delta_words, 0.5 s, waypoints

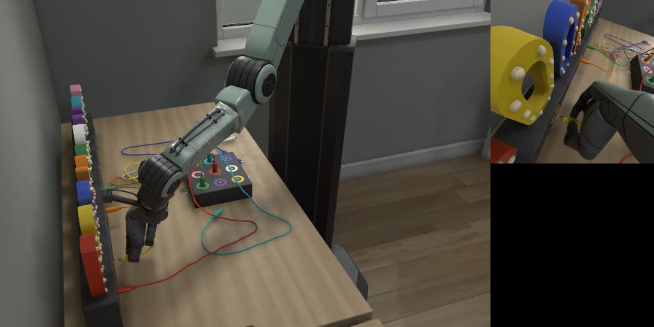R -269 792 840, -19 90 -40, -25 34 90, 0, tips 21 42 129, 25 67 132, 8 55 75, -14 52 66. Base. Camera 840, 0 53 85, 100 1 0

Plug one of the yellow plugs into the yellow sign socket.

R left 9 near 3 cw 4 tipright 1 close 1t503511495i502490495m500500500r500500500 B500500500
